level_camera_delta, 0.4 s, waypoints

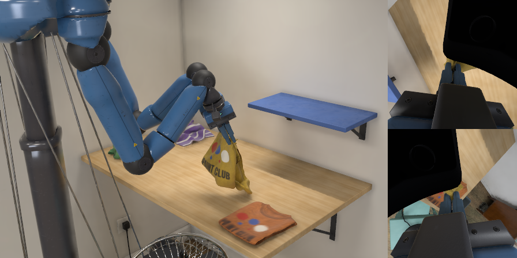R 102 549 1387, 37 93 7, 91 -38 15, 7. L 81 549 1508, 37 93 6, -91 38 -16, 7. Base. Camera 815, -1 34 94, 100 4 0

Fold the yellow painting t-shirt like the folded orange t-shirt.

R501462500500500500499 L501461500500500500498 B500500500
